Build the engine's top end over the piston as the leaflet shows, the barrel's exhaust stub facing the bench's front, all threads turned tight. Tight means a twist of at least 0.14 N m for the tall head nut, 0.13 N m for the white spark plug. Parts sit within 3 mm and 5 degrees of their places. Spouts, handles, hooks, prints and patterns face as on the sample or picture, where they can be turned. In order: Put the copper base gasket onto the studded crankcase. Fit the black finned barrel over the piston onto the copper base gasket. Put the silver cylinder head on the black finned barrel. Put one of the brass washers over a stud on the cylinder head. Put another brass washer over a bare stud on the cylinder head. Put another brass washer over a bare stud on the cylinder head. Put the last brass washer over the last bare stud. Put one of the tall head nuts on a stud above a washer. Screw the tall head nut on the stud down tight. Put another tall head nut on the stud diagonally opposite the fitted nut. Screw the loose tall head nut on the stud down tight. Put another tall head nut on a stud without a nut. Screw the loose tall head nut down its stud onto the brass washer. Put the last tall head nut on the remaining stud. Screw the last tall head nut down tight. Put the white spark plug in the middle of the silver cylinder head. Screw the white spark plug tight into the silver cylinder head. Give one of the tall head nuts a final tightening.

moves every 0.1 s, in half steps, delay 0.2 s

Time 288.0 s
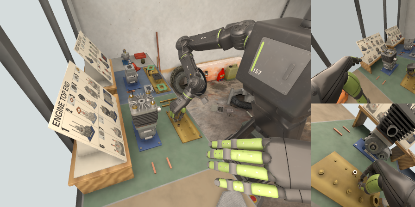C540 R522647391500600500407500463002t515535625i516560626m507543574r490540566l479539560e539575474 L540563287481586547596527490096t508530614i522383619m504382624r486381617l462377585e643548241

Rt501512496i502488495m500500497r500500497l501500498
Rt502518493i503484493l501500497
Rm500500497r500500497
Rt502518494i503483494m500500497r500500497l501500497
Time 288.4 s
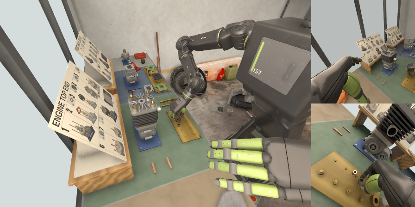C540 R522647391500600500407500463000t515535625i516558626m507543572r490540564l479539558e539575474 L540563287481586547596527490096t508530614i522383619m504382624r486381617l462377585e643548241

Rt502517494m500500497r500500497
Rm500500497r500500497l500500498
Rm500500497r500500497l500500498
R502490501
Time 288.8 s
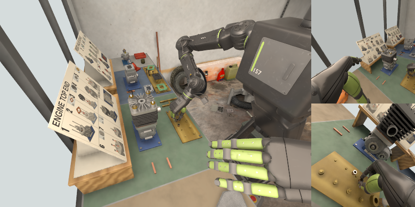C540 R522647391500600500407500463000t515536624i516558626m507543569r490540561l479539555e539575474 L540563287481586547596527490096t508530614i522383619m504382624r486381617l462377585e643548241

R502474501m500500497r500501498l500501498
R500450503
R500426503
R497408500500494500500m500501498r499501499l500501499
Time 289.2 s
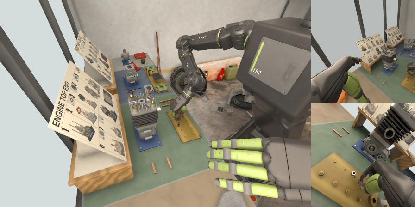C540 R522643391500600500407500463000t515536624i516558626m507543565r490540558l479539553e539574474 L540563287481586547596527490096t508530614i522383619m504382624r486381617l462377585e643548241

R494402495500484500500e496446515
R489402494500476500500
R485404494500470500500r500501499l500501499
R482406491500466500500
